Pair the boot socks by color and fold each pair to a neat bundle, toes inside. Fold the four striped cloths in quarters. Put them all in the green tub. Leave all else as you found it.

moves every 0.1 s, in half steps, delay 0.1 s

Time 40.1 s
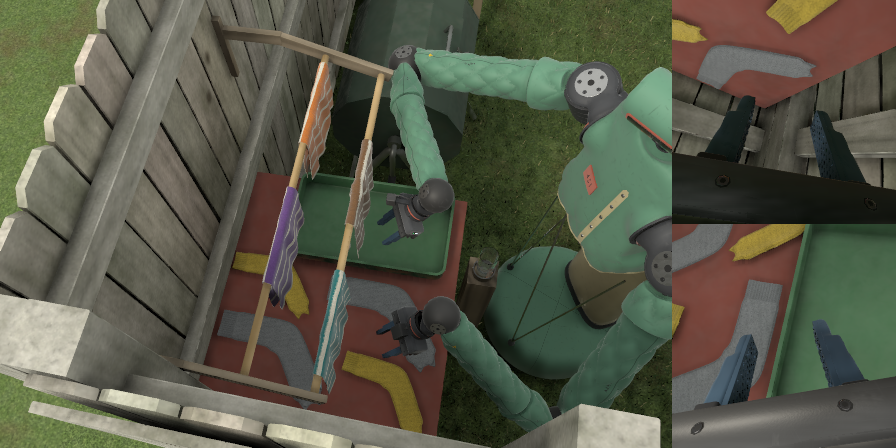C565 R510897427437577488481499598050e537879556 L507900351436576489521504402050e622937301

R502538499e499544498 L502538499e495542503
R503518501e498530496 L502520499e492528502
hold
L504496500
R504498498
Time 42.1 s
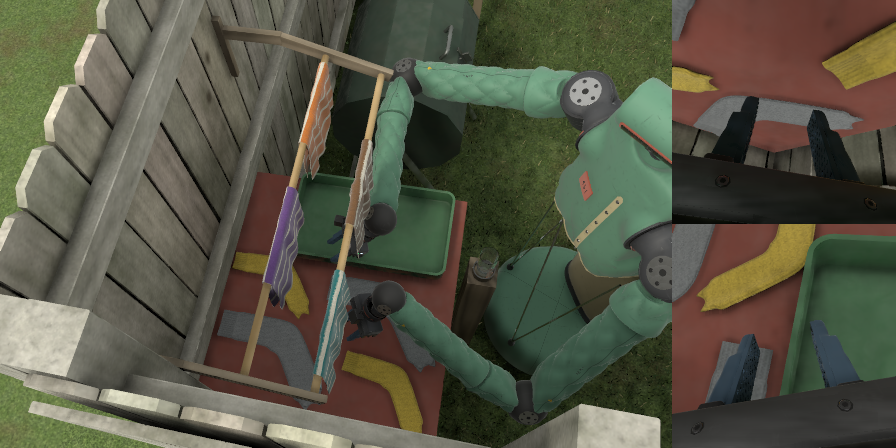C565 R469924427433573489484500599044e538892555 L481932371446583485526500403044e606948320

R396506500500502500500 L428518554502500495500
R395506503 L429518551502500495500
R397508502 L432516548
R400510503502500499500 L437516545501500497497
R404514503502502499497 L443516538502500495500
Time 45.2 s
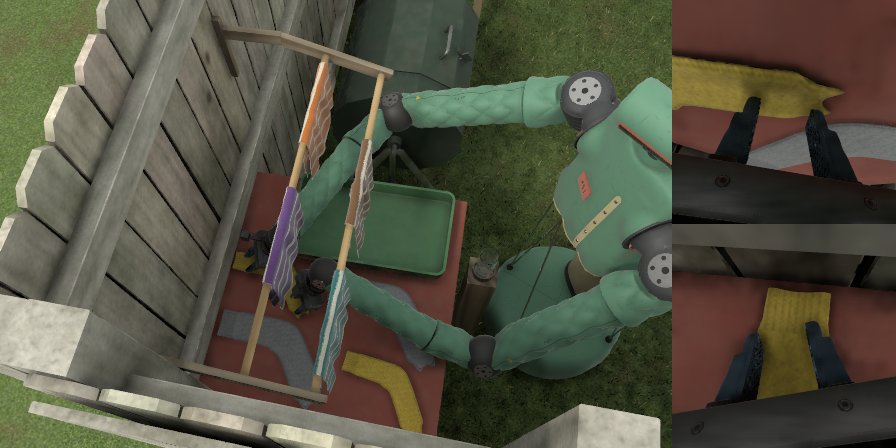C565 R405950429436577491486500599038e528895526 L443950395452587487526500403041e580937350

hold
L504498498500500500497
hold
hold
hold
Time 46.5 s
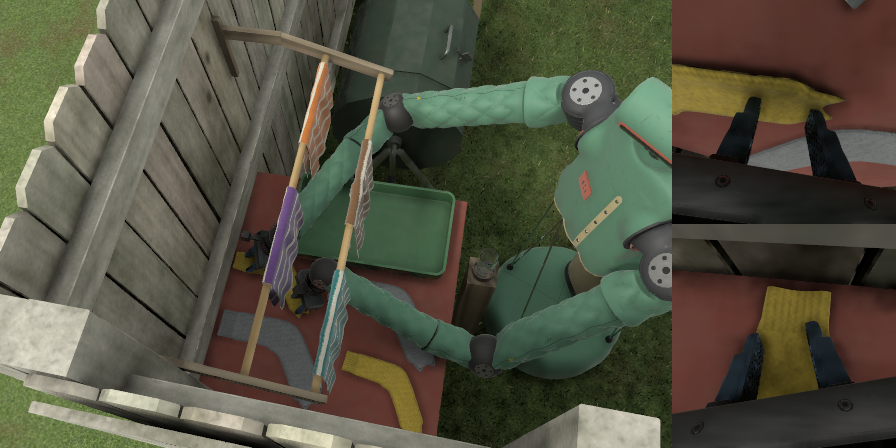C565 R405950429436576491486500599038e528895526 L443951395451586487526500403041e581937350

L501502497500500500497
hold
hold
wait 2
R502502499500500500490 L502502499502500499494
R502502499500500500490
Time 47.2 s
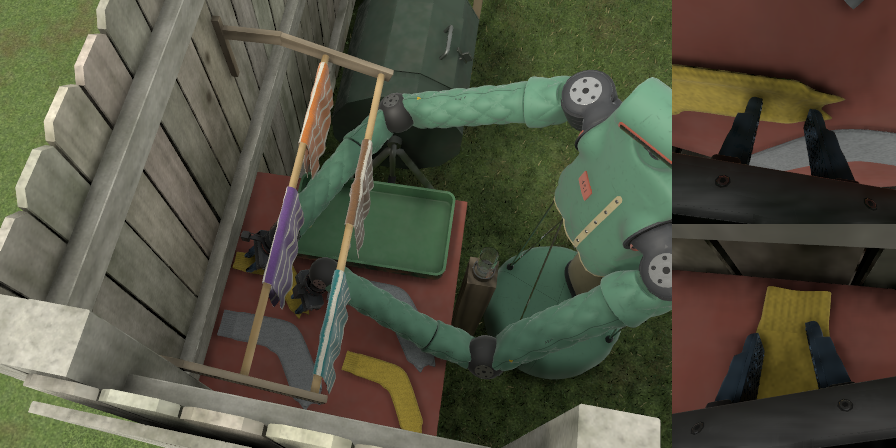C565 R405950429436576491486500599038e528896526 L443951395451586487526500403038e580937349

R502502499500500500490
R504502498502500499504
hold
hold
L502500499500500500503
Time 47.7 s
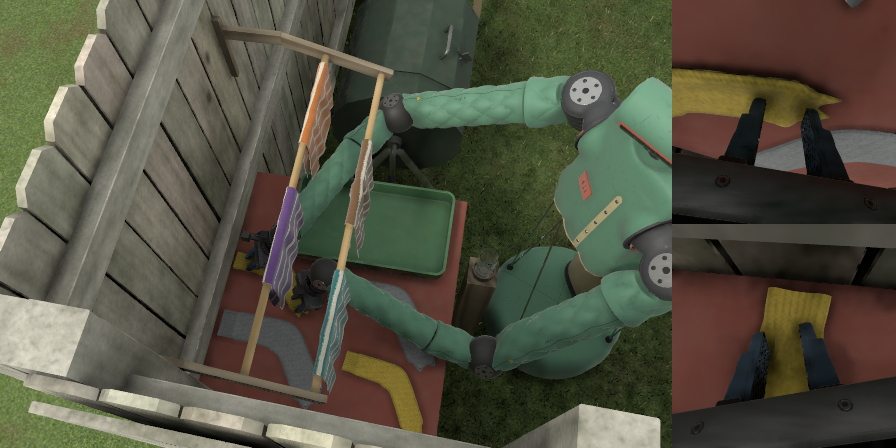C565 R405950429436576491486500599028e528896526 L443951395451587487526500403032e580937350

hold
R503502501500500500492 L502502499500500500494
L502502499500500500490
L504500498500500500490
R504502498501500497503
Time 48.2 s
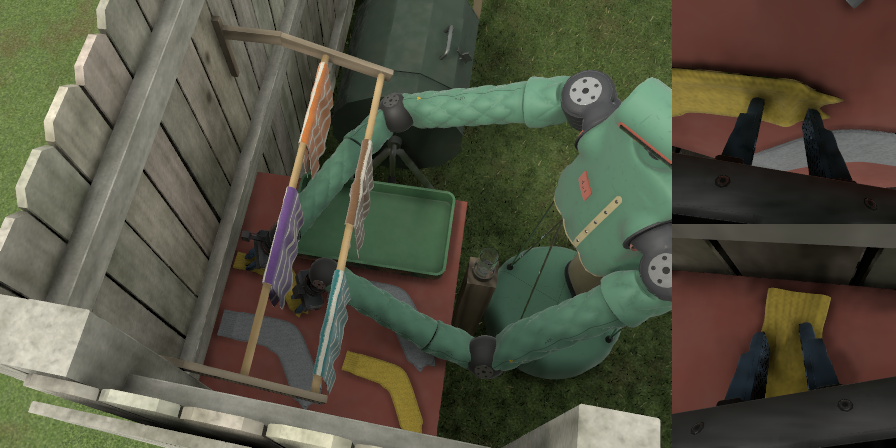C565 R405950430436576491486500599027e528896526 L443951395451586487526500403035e580937350

L502502499500500500503
hold
R502502499500500500500
R502502499500500500490 L502502499500500500491
R502502499500500500490
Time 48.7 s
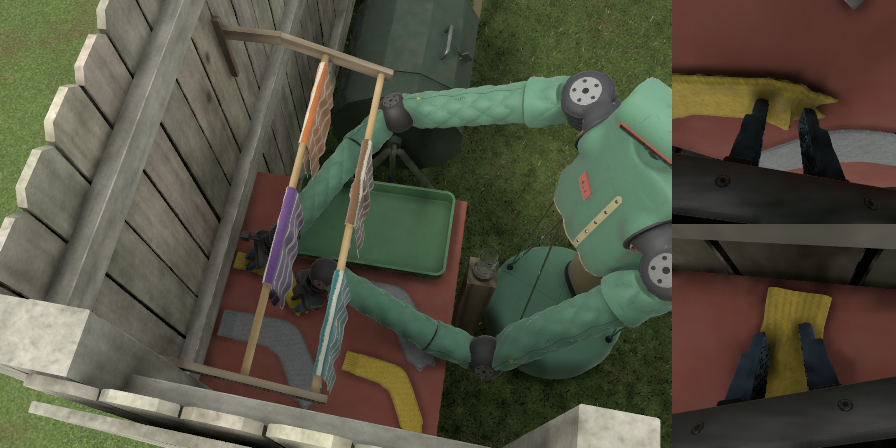C565 R405950429436576491486500599027e528896526 L443951395451586487526500403028e580937349

R502502499500500500490
R504502498502500499504 L502502499499502498503
hold
L504502498500500500500
hold
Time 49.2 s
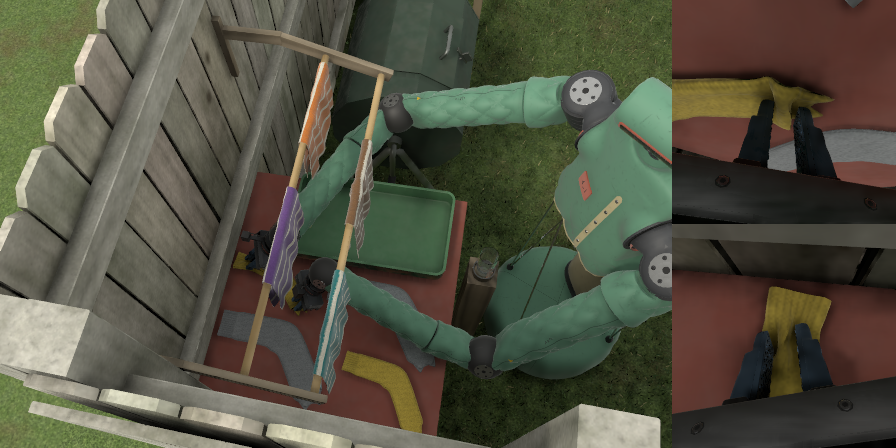C565 R405950429436576491486500599022e528896526 L443951395452587487525500403019e580937349

R502502499500500500491 L502500499500500500491
L502502499500500500490
L502502499500500500490
R502502499500500500497 L504500498502500499505
R503502501500500500503 L502502499502500499504
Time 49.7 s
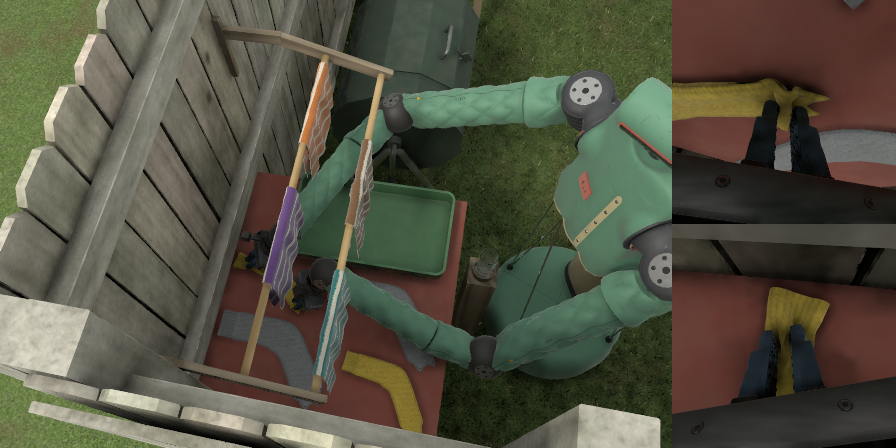C565 R405950429436576491486500599013e528896526 L443951395451586487526500403013e581937349

hold
L502500499
R504502498502500499493 L502502499499500498491
L502502499499500498491
L504500498500500500504
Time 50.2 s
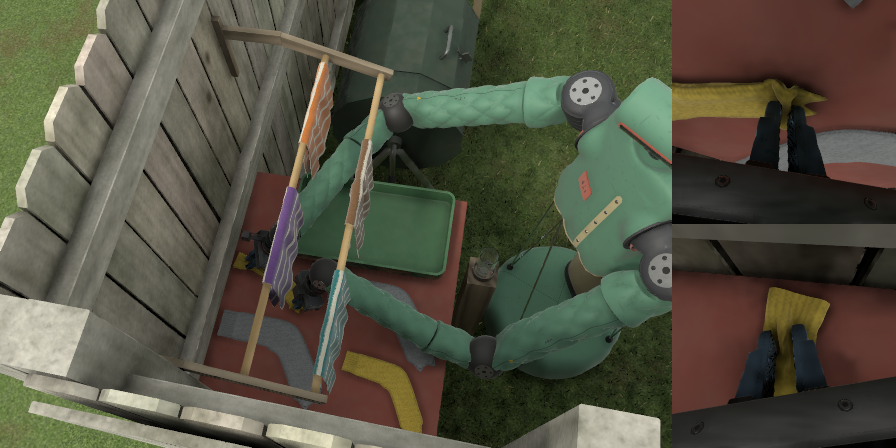C565 R405950429436576491486500599016e528896526 L443951395452587487526500403007e580937350

hold
hold
hold
R503502501499500498497 L502502499500500500494
L502502499500500500494
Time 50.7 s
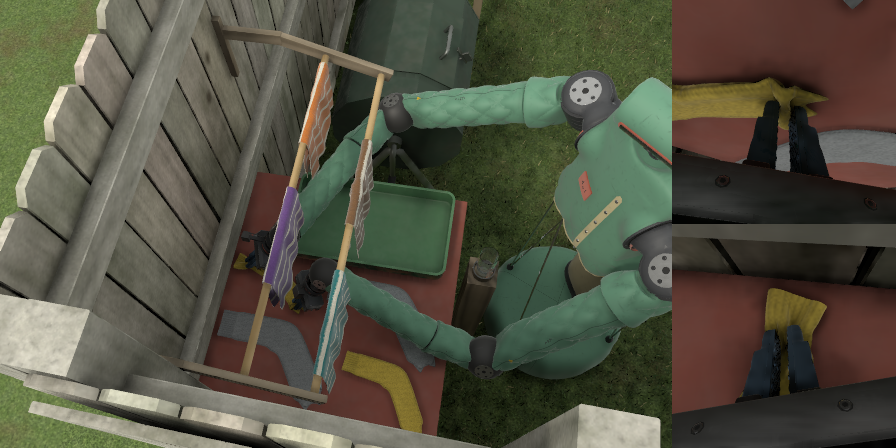C565 R405950429436576491486500599009e528896526 L443951395452587487526500403011e580937349

R503502501500500500504
L502502499500500500504
hold
R502502499502500499495 L504502498499500498495
hold
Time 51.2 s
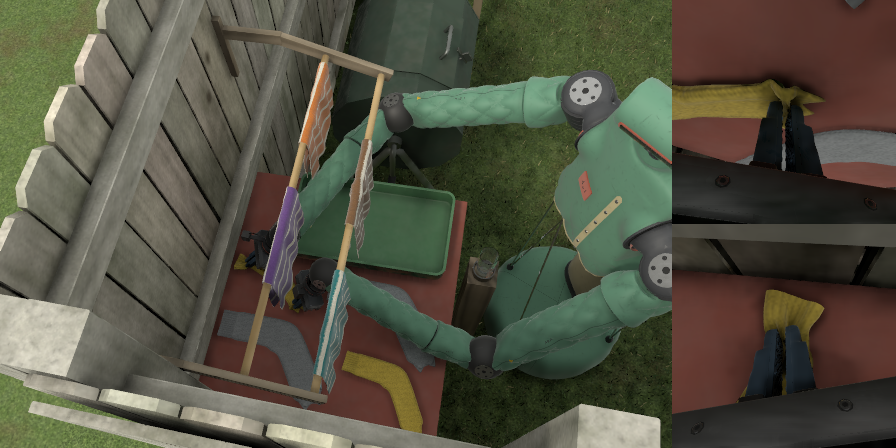C565 R405950429436576490486501599006e528896526 L443951395451586487526500403005e581937350

L501502497500500500500
hold
hold
hold
R504482498 L503480496
R505462497e490482487 L505460496
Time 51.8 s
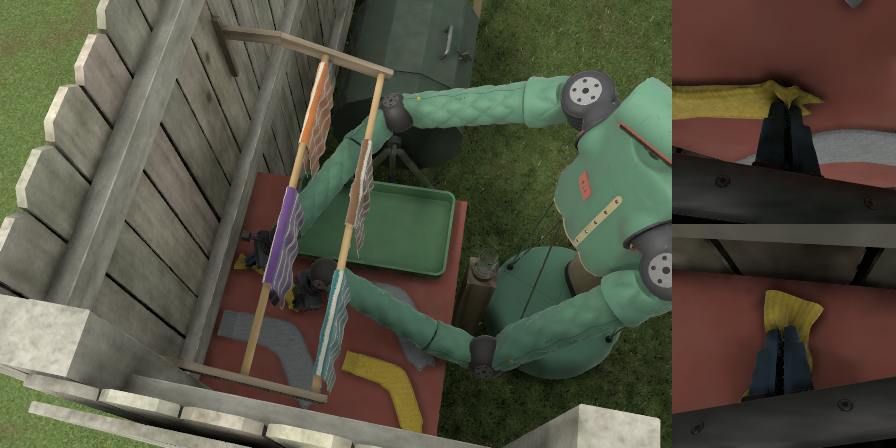C565 R405950429436576491486500599003e528896526 L443951395451586487526500403003e580937350

R508448494 L507448492
R511448490 L511450490
R515458489 L513456490
R514464487 L514462487
R520472482 L519472480
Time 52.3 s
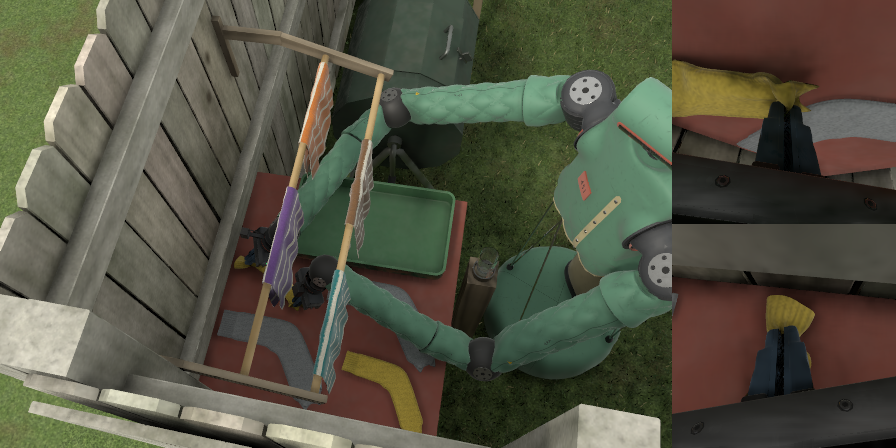C565 R407940428436576491486500599003e527891528 L445941393451586487526500403003e579935348

R532476474 L529478473
R546478465 L544480462
R557480458 L555480452
R567482451 L563482446
R574484445 L569486441e539518446
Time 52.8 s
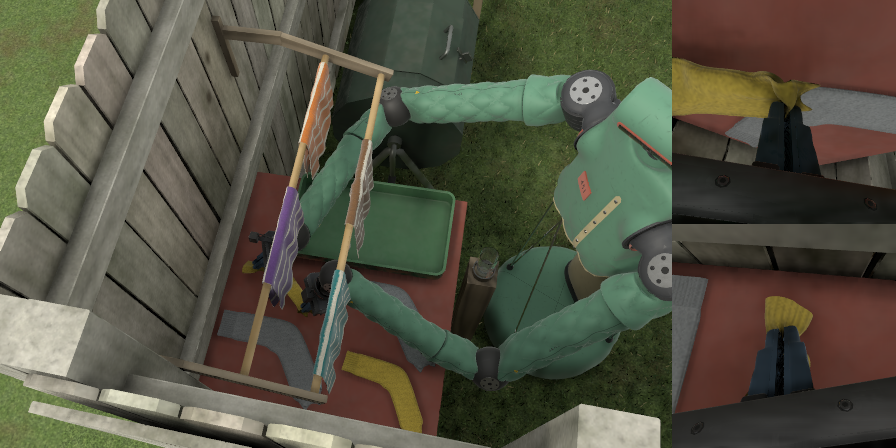C565 R416935421436576491486500599003e526890528 L453935386451586487526500403003e584938340

R574486445 L570488438
R571490444 L569492439
R572494442500504500500 L567494440499502498500
R571494440500506500500e494514459 L566494438499506498500
R571496440500506500500e492510455 L564494434500506500500
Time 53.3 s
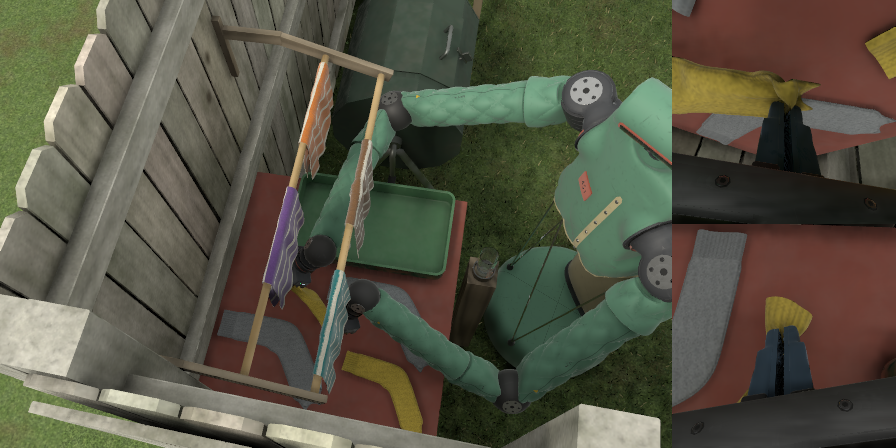C565 R435932407436576491487500599003e527893525 L471933371451587488525500403003e597943326

R576496436500506500500 L567496431500506500500
R580496431502506499500 L569496430500506500500
R577494433502506499500 L569496430500506500500
R580496429500508500500 L571498429499506498500
R576496431500508500500 L567496431499506498500
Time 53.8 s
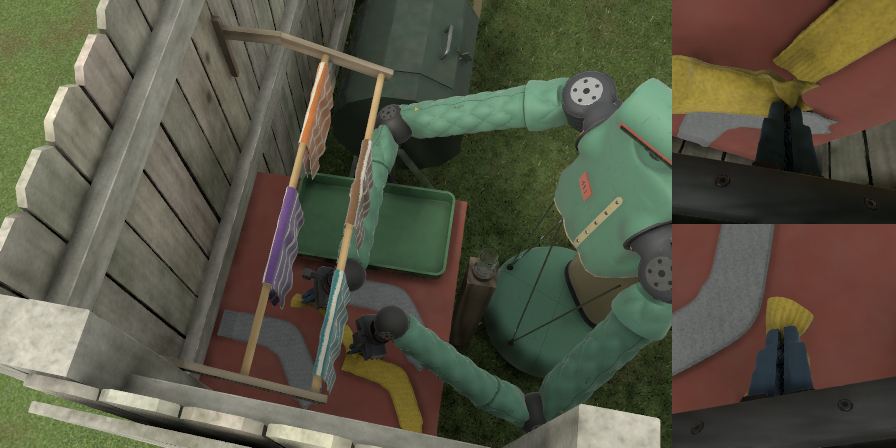C565 R454932391436576495492500600003e525896514 L489932354450586490519500402003e614947310

R575496434500506500500 L566496434500506500500
R572494437500506500500e490494436 L565496436500506500500
R568496443500506500500e484474441 L562496440500506500500e562492444
R560494450500506500500e481460445 L558494444500506500500
R559498452499504498500e484462448 L555496448
